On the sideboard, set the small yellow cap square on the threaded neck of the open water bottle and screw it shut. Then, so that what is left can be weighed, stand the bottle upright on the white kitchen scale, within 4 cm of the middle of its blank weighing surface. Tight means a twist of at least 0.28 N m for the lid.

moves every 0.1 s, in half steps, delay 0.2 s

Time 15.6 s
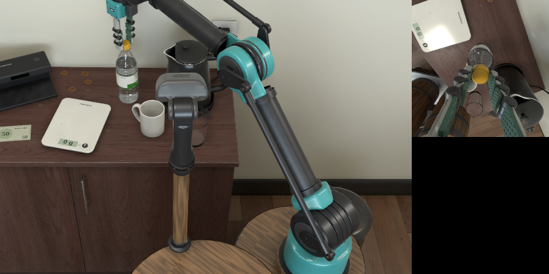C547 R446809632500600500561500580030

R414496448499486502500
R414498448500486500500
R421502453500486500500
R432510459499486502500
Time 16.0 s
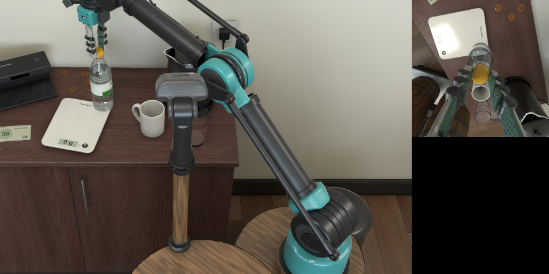C547 R427809621500600500552500586030

R453518471
R474524482500496500500
R493520491
R499512496
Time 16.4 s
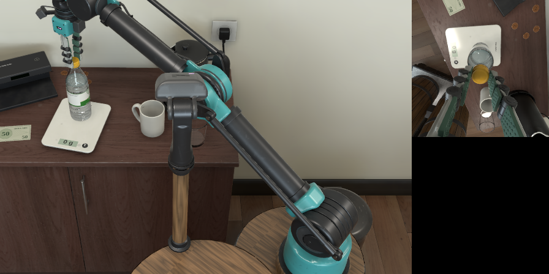C547 R413813614500600500545500589030

hold
hold
R501498498502500501530
hold
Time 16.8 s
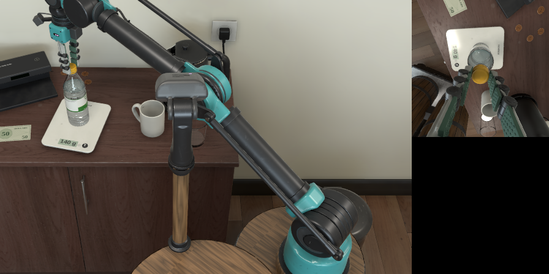C547 R412816613500600500544500590030

hold
hold
R503498499
hold
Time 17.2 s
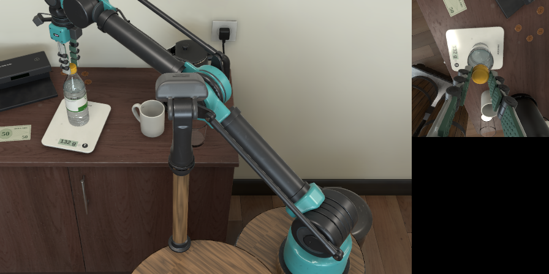C547 R412817613500600500544500590037

hold
hold
R501496498
R501486498
